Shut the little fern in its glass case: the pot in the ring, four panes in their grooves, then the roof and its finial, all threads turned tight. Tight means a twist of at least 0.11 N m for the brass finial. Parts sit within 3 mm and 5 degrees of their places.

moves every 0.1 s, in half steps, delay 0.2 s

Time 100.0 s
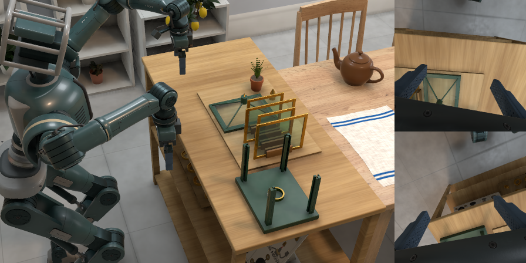C541 R475772536499600500481500598110e416724491 L483767650501600500481500598110e422725692

hold
R500496500 L500496500
R500482500e500484500 L500484500e500484500
R500466500e500466500 L500466500e500466500
R500454500e500456500 L500454500e500456500
R500448500e499454502 L500448500e500454497
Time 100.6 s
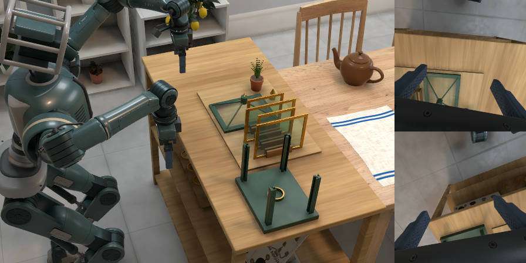C541 R475768536499600500481499598110e416720491 L483763650501600500481500598110e422722691

R500454500e499456502 L500452500e500456497
R500458500e500458500 L498458499e500460500
R500460500e500460500 L500462500e500460500
R500460500e500460500 L500460500e500460500
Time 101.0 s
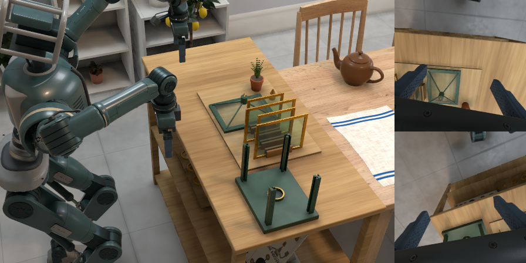C541 R475759536499600500481499598110e416712492 L483753650501600500481500598110e422714691

R500462500e500460500 L500460500e500460500
R500466500e501462498 L500466500e500462503
R500478500e501468496 L500480500e502468504
hold
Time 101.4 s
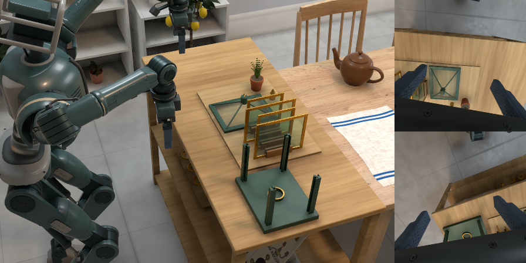C541 R475749536499600500481500598110e416701491 L483744650501600500481500598110e422703691

hold
hold
hold
hold
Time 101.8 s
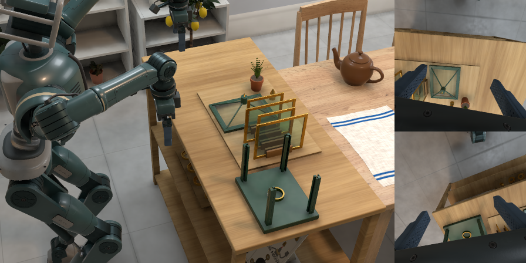C541 R475748536499600500481499598110e416699491 L483743650500600500481500598110e422701692

B501499499
B505496496
B511491490
B517485483
B523479478
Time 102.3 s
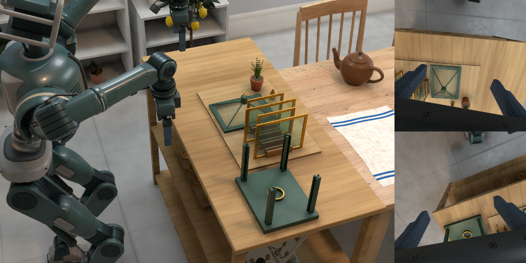C541 R476748534500600500482500598110e417699489 L485743648501600500482500598110e426701690

R501502498 B528474473
B533471469
B536468465
B538465463
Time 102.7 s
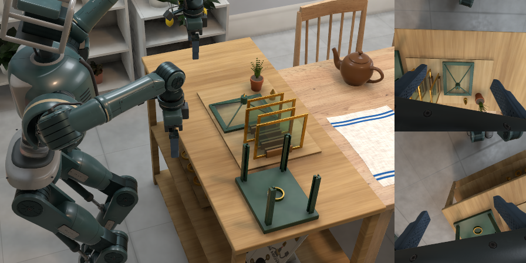C541 R482748521500600500488500599110e420699481 L498743634501600500488500599110e440701680

B540463461
B540463461
B540464461
B538465463
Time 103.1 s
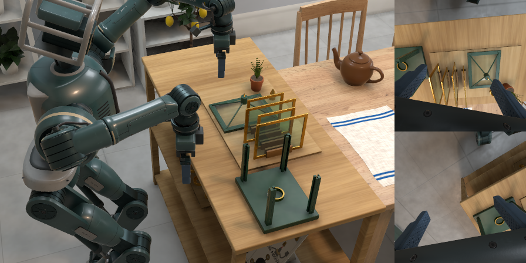C541 R492748497500600501499499600110e425699463 L520743607501600500499500600110e467701659

B536467465
B533470468
B529474472
B524479477
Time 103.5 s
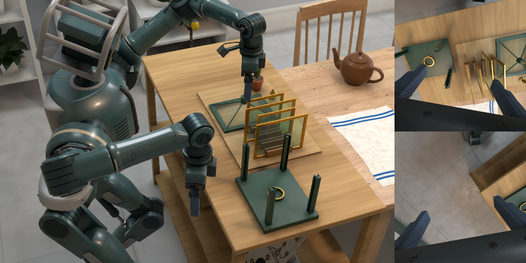C541 R498748470500600501511499599110e428699445 L539743576500600500511500599110e493701635

B519484482
B512489488
B506494494
hold
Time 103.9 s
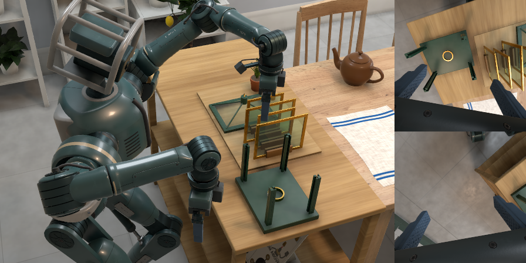C541 R501748452500600501519499598110e429699431 L550743554500600500519500598110e509701616

hold
hold
hold
L500500503500500500468
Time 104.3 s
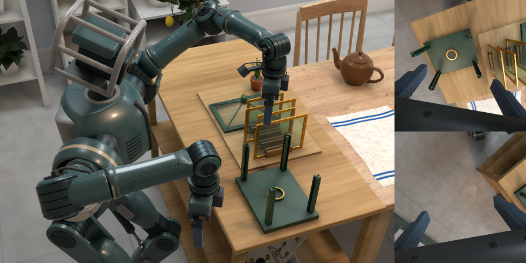C541 R501748451500600501519499598110e429699431 L551743553500600500519500598110e510701615

L499504517
L498508534500496500500
L498514560500488503500
L497518580502482507500
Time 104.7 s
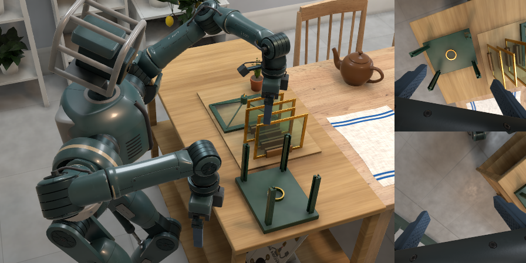C541 R501748450500600501519499598110e429699431 L551743556501600500519500598110e509702619

L494520583501474508500
L495518576500468510500e483510556
L494516567501464511500e483508546
L495512560501464511500e486510540
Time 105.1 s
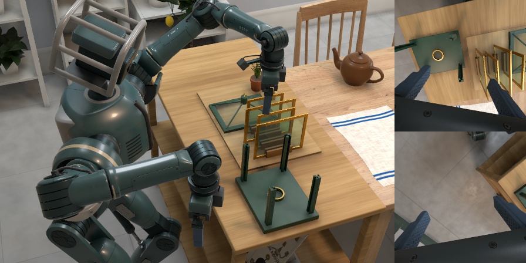C541 R501748451500600501519499598110e429699431 L550747572496600499502501600090e506705633

L495512557498464512500e486512540
L495514557498466512500
L496514556497466510500
L497512554497464510500
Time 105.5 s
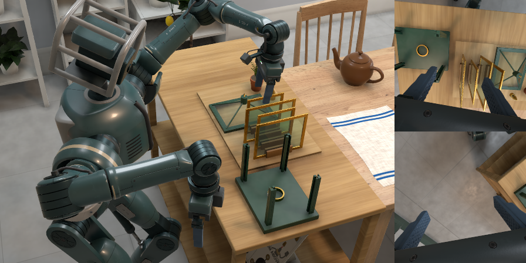C541 R501748450500600501519499598110e429699431 L549750584489599497478501598078e504706639

L496512556497464510500
L496514556495464509500
L496514556495466509500
L497512554495466509500e475518537
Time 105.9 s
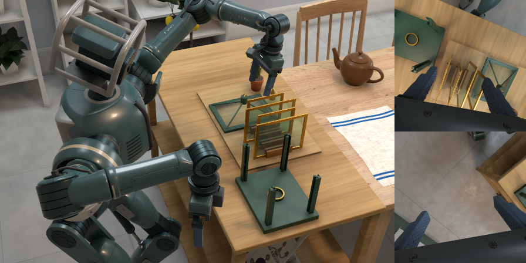C541 R501748450500600501519499598110e429699431 L548753598482598489450500586078e499712651

L499512556494464508500e473518537
L499512556492464507500e473522537
L497514554492466507500
L498514553492466507500
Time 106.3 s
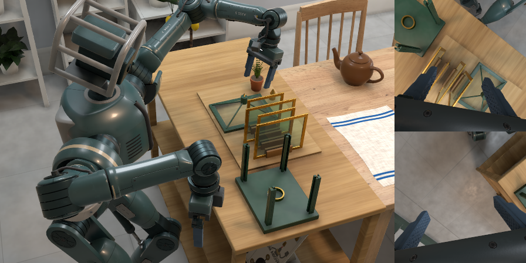C541 R501748450500600501519499598110e429699431 L547756609480596480431500572078e495715658

L500512554492466507500
L500512554492464507500
L500514554491464505500
L501514555489466504500
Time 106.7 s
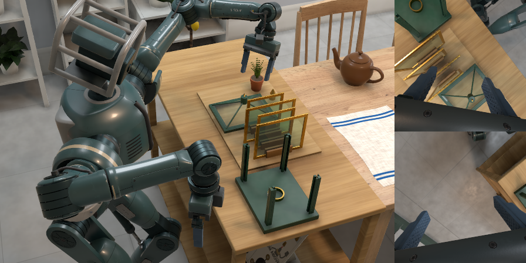C541 R501748450500600501519499598110e429700431 L547759621482593469414500551078e489722665

L501512555490466502500
L501512555490464502500
L501512555490464502500
L501514555490466502500
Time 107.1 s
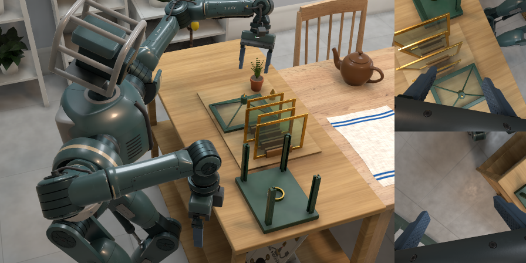C541 R501748451500600501519499598110e429700431 L547762633489590458403500526078e482729672

L503514554490466500500
L504514555490464500500
L503514557490464500500
L503516557491466498500
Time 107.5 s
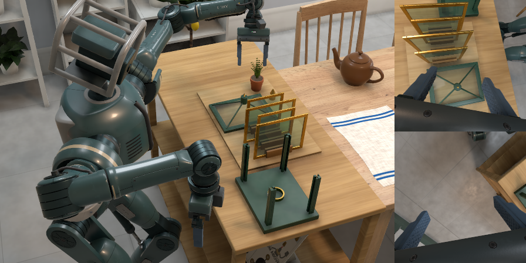C541 R501748451500600501519499598110e429700431 L548765647502585448400500496078e473739677

L503516557490466497500
L504516555490466497500
L503516557491464495500
L505518558491464495500
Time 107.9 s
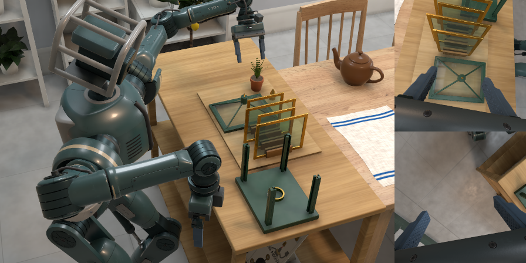C541 R501748451500600501519499598110e429700431 L548768659518581444405500469078e467747680

L505518558491466495500
L505518558491466495500
L505520558492464494500
L503522559492464494500e476538498
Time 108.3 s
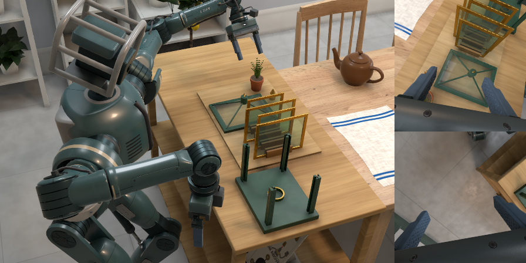C541 R501748451500600501519499598110e429700431 L549772672536576445417500445078e461754681

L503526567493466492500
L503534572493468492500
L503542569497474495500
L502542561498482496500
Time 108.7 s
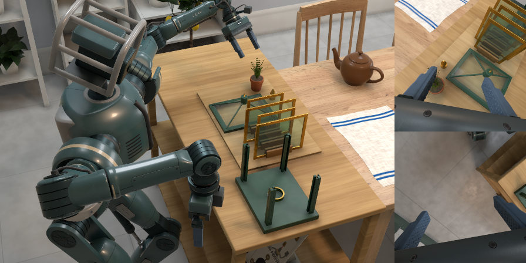C541 R501748451500600501519499598110e429699431 L550776684552571452432500427078e457760680

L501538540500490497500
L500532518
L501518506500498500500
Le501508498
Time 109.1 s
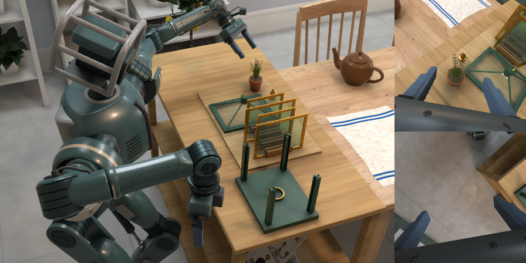C541 R501748451500600501519499598110e429699431 L550786698561568458443500418078e455762680

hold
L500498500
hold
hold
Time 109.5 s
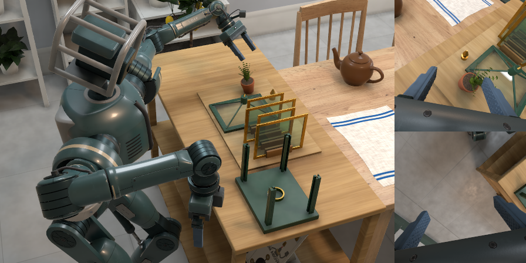C541 R501748451500600501519499598110e429699431 L551788698561568459444500417078e455763680

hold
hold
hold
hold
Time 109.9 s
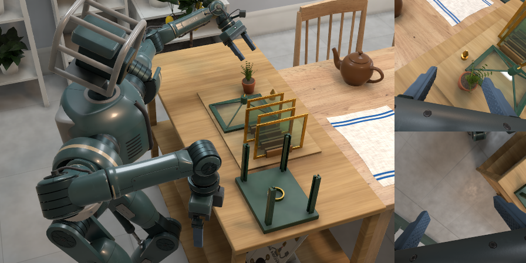C541 R501748451500600501519499598110e429699431 L550788698561568459444500417078e455763680

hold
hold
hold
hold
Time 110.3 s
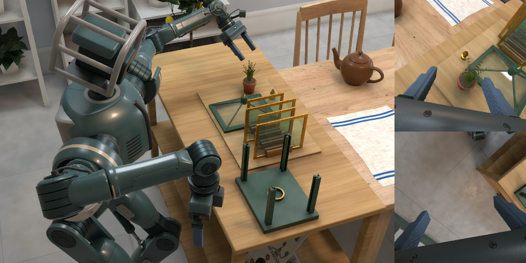C541 R501748451500600501519499598110e429699431 L550788698561568459444500417078e455763680

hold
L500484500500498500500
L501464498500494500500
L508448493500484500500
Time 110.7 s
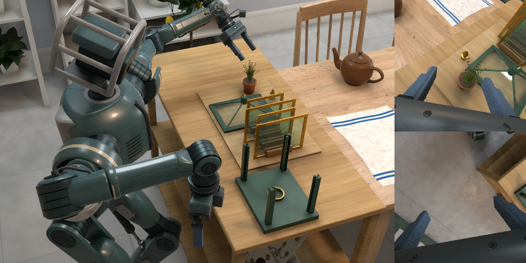C541 R501748451500600501519499598110e429699431 L550787698561568459444500417078e455763680

L513440490500474500500
L517446488500466500500e488510498
L519458487500462500500
L520466485500462500500
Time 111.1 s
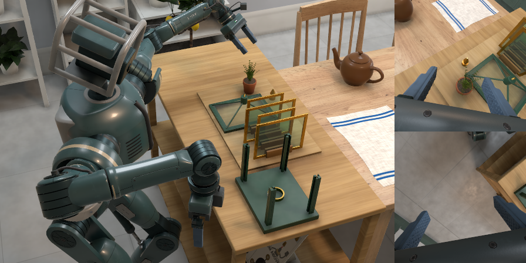C541 R501748451500600501519499598110e429699431 L552777697565568466454500411078e453762680

L518472484500464500500
L521476481500464500500
L522478479500462500500
L523482478500462500500
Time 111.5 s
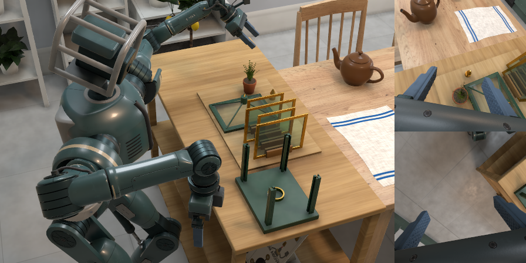C541 R501748451500600501519499598110e429699431 L556769694572568486480500402078e451763680

L523486478500462500500e514488501
L523488475498462499500
L523488475498462499500
L523494475500462500500
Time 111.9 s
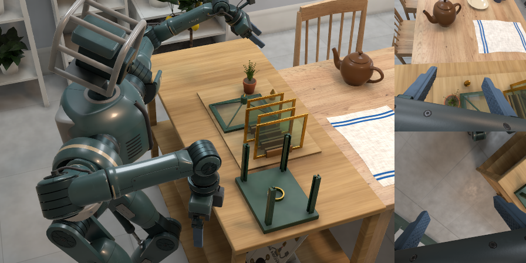C541 R501748451500600501519500598110e429699431 L561765689573568507509501400078e453760681

L521496474500462500500
L521496474500462500500
L520496475500462500500
L521500474500462500500
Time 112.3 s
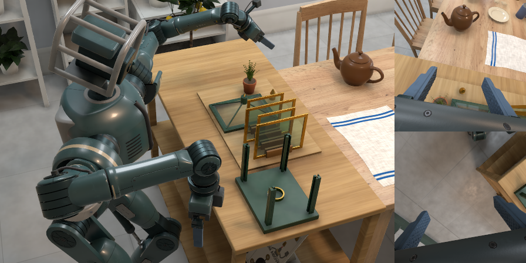C541 R501748451500600501519500598110e429699431 L566763683568568528537500407078e460753681

L520502472499462502500
L520502472499462502500
L519504474500462500500
L517510473500462500500e559454468
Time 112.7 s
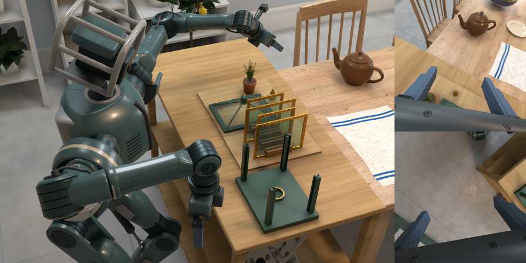C541 R501748451500600501519500598110e429699431 L571763676555568548565501424078e475741677

L517514473498464499500
L515518476498464499500
L509526479500462500500
L504532485500462500500
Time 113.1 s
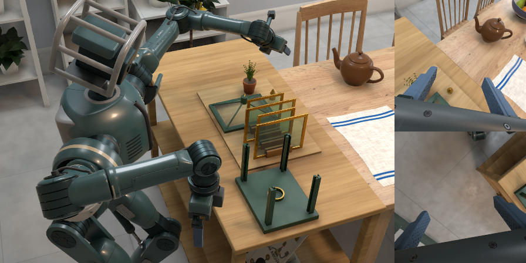C541 R501748450500600501519500598110e429700431 L575765671542568560582500442078e484734671

L499538492500462500500
L493540499500464500500
L488540506500464500500
L485540509500462500500
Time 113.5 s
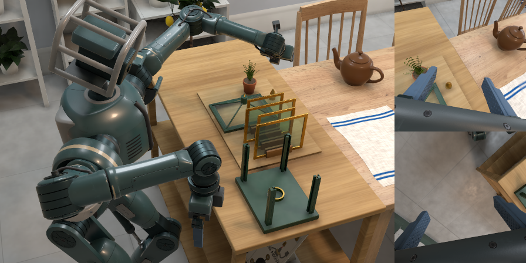C541 R501748450500600501519500598110e429700431 L576772668523568569595500469078e496731663

L484538510500462500500
L481536510500464500500
L480536512500464500500
L479536514500462500500e519510480
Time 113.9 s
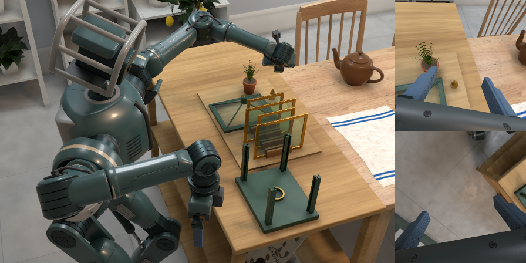C541 R501748450500600501519500598110e429700431 L572782670500568573600500500078e504734657

L479536514500464500500
L477534515500464500500
L477534515500462500500
L477534515500462500500
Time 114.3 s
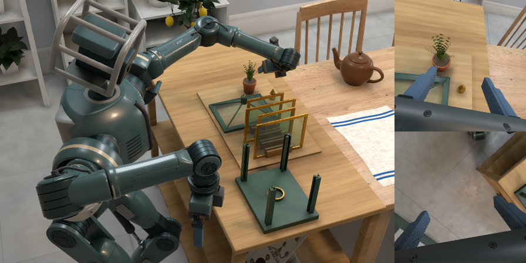C541 R501748451500600501519499598110e429699431 L568789672482568571597500525078e507736653

L476536517500464500500
L472544521498466499500
L470550527498468499500
L470548530500480500500
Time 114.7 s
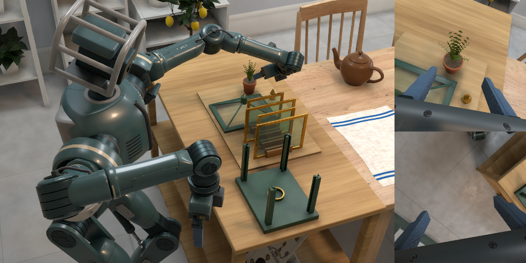C541 R501748450500600501519499598110e429699431 L562798676460568561584500554078e511744649

L473544527500492500500
L477538525500496500500
L481536523
L481534523
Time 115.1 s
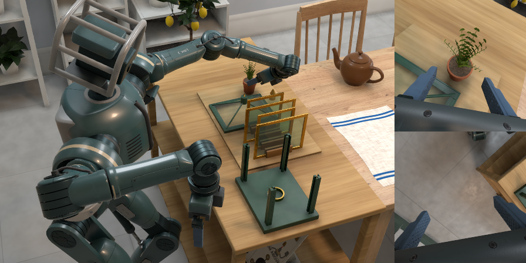C541 R501748451500600501519499598110e429699431 L556808682453569555576500565078e510749651

L481532520
L483528517
L487524516
L492514509
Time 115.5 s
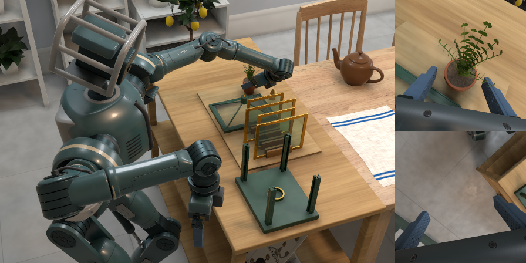C541 R501748451500600501519499598110e429699431 L552815687452569555575500566078e508751653

hold
hold
L500498500500500500471
hold
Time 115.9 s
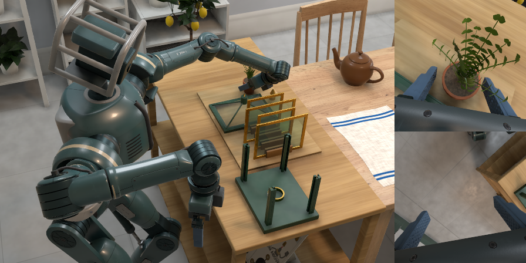C541 R501748451500600501519499598110e429699431 L551818689452569555576500565078e507752654

L500500500
hold
hold
hold
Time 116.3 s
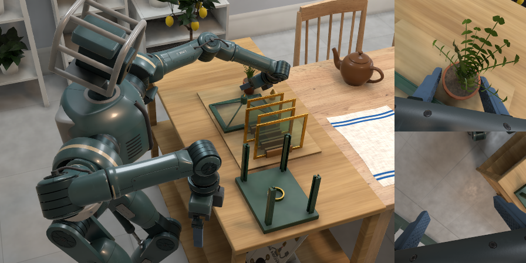C541 R501748451500600501519499598110e429699431 L550818689452569555576500565058e507752654

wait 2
L500484500
L501464498
L501436498500502500500
L501416493500506500500
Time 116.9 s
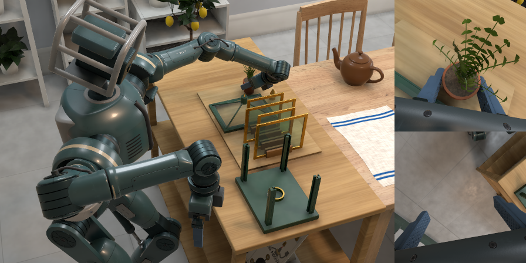C541 R501748451500600501519500598110e429699431 L551817689452569555576500565054e507751655

L501404483500510500500
L504402473502514501500
L507406459502522501500e483456512
L506412448500528500500e484456510
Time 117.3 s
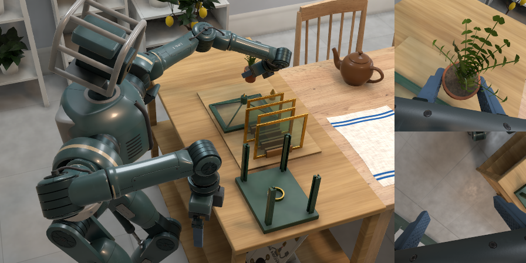C541 R501748451500600501519500598110e429699431 L551800687455569557579500562054e503743659

L508420437500530500500e486448501
L509430425500532500500e496440489
L510442415500532503500e501442480
L509450409500532503500e505450475
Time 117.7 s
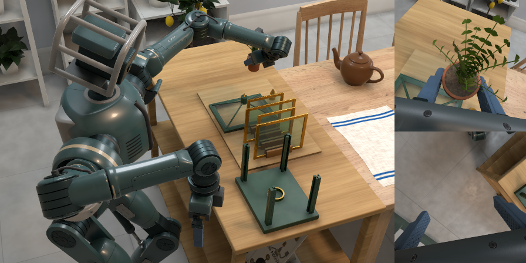C541 R501748451500600501519500598110e429699431 L552780676468569565589499545054e499733662

L510458408500532500500e510458472
L511466404498532499500e514464470
L511474401500532500500e518470465
L511478398500534500500e522474461
